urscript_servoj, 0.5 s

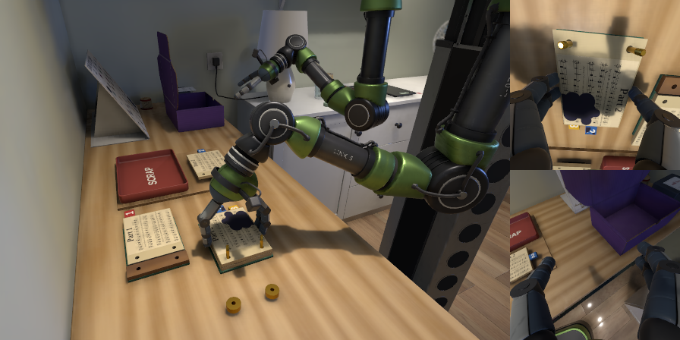R joints 58 -12 134 66 -103 54, 417 -427 169, 78 -21 -59, -25 -97 1, 120, tips 0 -69 146, 12 68 147, -12 68 147. L joints -12 -1 114 -17 -77 -154, 500 162 25, 0 0 -100, 97 26 0, 96, tips 0 57 145, 12 -56 146, -12 -56 146. Torso joints 584. Base. Camera 543 636 423, -15 -87 -47, -99 16 2
servoj([1.0090, -0.2129, 2.3446, 1.1537, -1.7999, 0.9445]) # right
rq_move(13) # right
set_thumb([0.000, -0.069, 0.146]) # right
set_index([0.012, 0.068, 0.147]) # right
set_middle([-0.012, 0.068, 0.147]) # right
servoj([-0.2131, -0.0242, 1.9972, -0.3042, -1.3400, -2.6951]) # left
rq_move(61) # left
set_thumb([0.000, 0.057, 0.145]) # left
set_index([0.012, -0.056, 0.146]) # left
set_middle([-0.012, -0.056, 0.146]) # left
set_torso([0.584])
set_base([0.000, 0.000, 0.0000])

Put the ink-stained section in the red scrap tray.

set_index([0.012, 0.068, 0.146]) # right
set_middle([-0.012, 0.068, 0.146]) # right
servoj([-0.2252, 0.0384, 2.0830, -0.3047, -1.4843, -2.7294]) # left
rq_move(91) # left
set_thumb([0.000, 0.035, 0.145]) # left
set_index([0.012, -0.036, 0.146]) # left
set_middle([-0.012, -0.038, 0.147]) # left
set_base([0.000, 0.000, -0.0001])
